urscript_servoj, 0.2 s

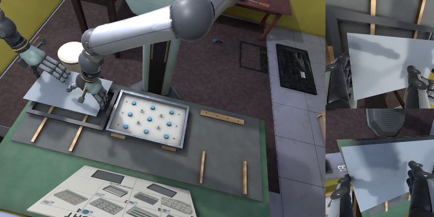R joints 100 89 -114 114 -67 11 24, 389 -406 916, 5 34 -94, -2 94 34, 126, tips 0 -77 144, 23 74 147, 0 75 147, -23 73 146. L joints 103 -13 -118 87 -43 7 -76, 445 -217 917, 6 -29 -96, 0 -96 29, 126, tips 0 76 145, 23 -75 146, 0 -75 146, -23 -75 146. Torso joints 766. Base. Camera 792 114 1608, -48 -1 -88, -21 97 11
servoj([1.7442, 1.5612, -1.9824, 1.9924, -1.1645, 0.1941, 0.4139]) # right
rq_move(0) # right
set_thumb([0.000, -0.077, 0.144]) # right
set_index([0.023, 0.074, 0.147]) # right
set_middle([0.000, 0.075, 0.147]) # right
set_ring([-0.023, 0.073, 0.146]) # right
servoj([1.7955, -0.2332, -2.0601, 1.5170, -0.7582, 0.1207, -1.3232]) # left
rq_move(0) # left
set_thumb([0.000, 0.076, 0.145]) # left
set_index([0.023, -0.075, 0.146]) # left
set_middle([0.000, -0.075, 0.146]) # left
set_ring([-0.023, -0.075, 0.146]) # left
set_torso([0.766])
set_base([0.000, 0.000, 0.0000])

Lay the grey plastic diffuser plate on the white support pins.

servoj([1.7597, 1.5439, -1.9494, 2.0383, -1.1956, 0.1988, 0.4742]) # right
rq_move(14) # right
set_thumb([0.000, -0.067, 0.148]) # right
set_index([0.023, 0.074, 0.146]) # right
set_middle([0.000, 0.074, 0.147]) # right
set_ring([-0.023, 0.074, 0.147]) # right
servoj([1.8275, -0.1849, -2.0373, 1.5749, -0.7641, 0.1241, -1.3153]) # left
rq_move(16) # left
set_index([0.023, -0.070, 0.147]) # left
set_middle([0.000, -0.070, 0.147]) # left
set_ring([-0.023, -0.069, 0.148]) # left
set_base([0.000, 0.000, -0.0001])
